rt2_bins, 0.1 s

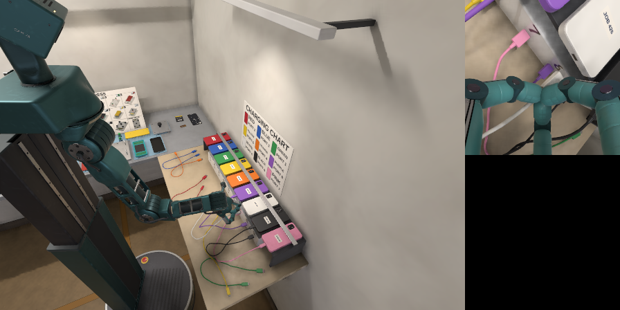R 508 78 116, 52 17 -84, 67 -70 27, 0, tips 0 -9 138, 5 3 136, -8 5 138. Base. Camera 445 -524 1016, 5 74 -67, 100 -4 3

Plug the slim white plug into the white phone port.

0 131 130 127 127 128 131 255 128 128 128 128 128 128 128 128 128 128 128 128
